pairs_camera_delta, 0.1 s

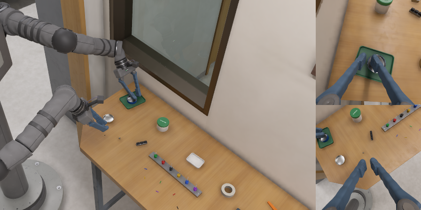R -225 86 1561, 45 45 77, 33 72 -61, 11. L -108 -47 1872, 38 88 29, -72 48 -51, 13. Camera 1386, 8 -67 -74

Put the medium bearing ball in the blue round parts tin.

R: position x=+0 y=+0 z=+0 | L: position x=-1 y=-18 z=-20 rotation rx=-0.1 ry=+0.7 rz=+0.7
